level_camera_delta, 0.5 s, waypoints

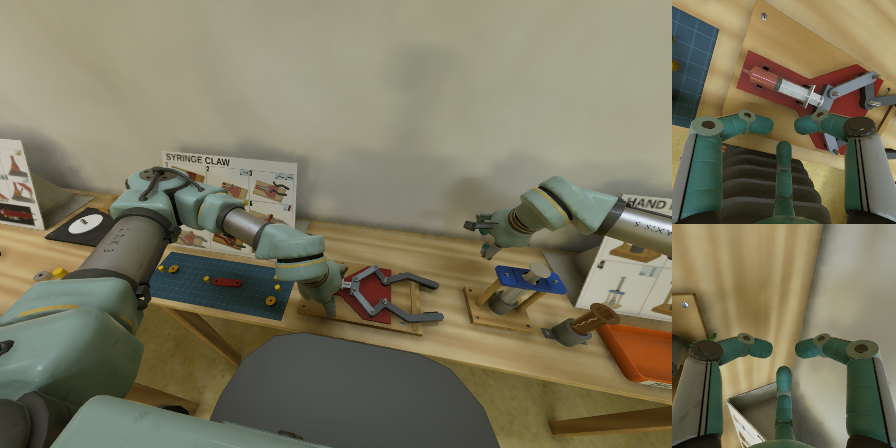R 412 462 400, 16 89 42, 55 -43 71, 29, tips 0 -22 133, 19 11 132, -19 11 133. L -18 510 277, 16 95 27, 70 -30 65, 26, tips 0 21 133, 19 -11 133, -18 -11 133. Base. Camera 582, 0 71 71, 100 0 0

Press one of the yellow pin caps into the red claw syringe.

R500500500500500500501t500499499i500500500m501500500 L354517543468475515499t500500500i500500500m500500500 B500500500
